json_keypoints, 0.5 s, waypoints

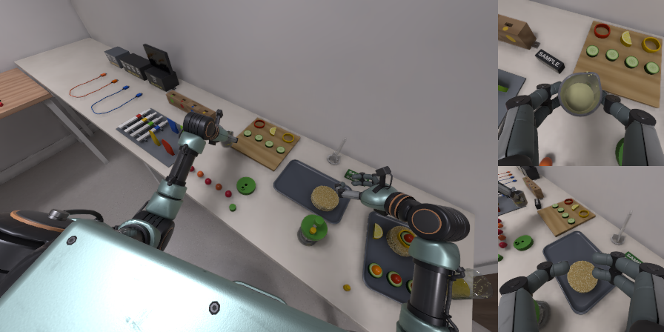R 523 -148 184, 62 53 -57, 65 -76 0, 29, tips 0 -24 130, 12 22 131, -12 22 131. L 620 308 124, 62 0 -79, 0 -100 0, 48, tips 0 33 146, 12 -33 147, -12 -33 147. Base. Head 20 53. Camera 123 26 684, 56 21 -80, 34 -94 0
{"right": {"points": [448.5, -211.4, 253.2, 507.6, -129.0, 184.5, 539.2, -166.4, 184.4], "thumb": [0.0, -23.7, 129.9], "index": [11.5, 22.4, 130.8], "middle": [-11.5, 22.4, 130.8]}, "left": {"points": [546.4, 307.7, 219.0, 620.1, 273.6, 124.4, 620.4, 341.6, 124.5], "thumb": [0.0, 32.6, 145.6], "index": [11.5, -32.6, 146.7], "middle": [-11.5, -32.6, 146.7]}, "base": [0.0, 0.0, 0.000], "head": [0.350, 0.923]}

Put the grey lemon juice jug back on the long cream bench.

{"right": {"points": [448.4, -211.4, 253.3, 507.6, -129.2, 184.6, 539.0, -166.2, 184.5], "thumb": [0.0, -23.5, 129.8], "index": [11.5, 22.7, 130.8], "middle": [-11.5, 22.7, 130.8]}, "left": {"points": [532.5, 294.5, 169.9, 610.6, 293.5, 74.8, 593.3, 344.3, 75.3], "thumb": [0.0, 19.2, 142.7], "index": [11.5, -22.5, 144.9], "middle": [-11.5, -22.5, 144.9]}, "base": [-0.1, -0.2, 0.000], "head": [0.351, 0.923]}
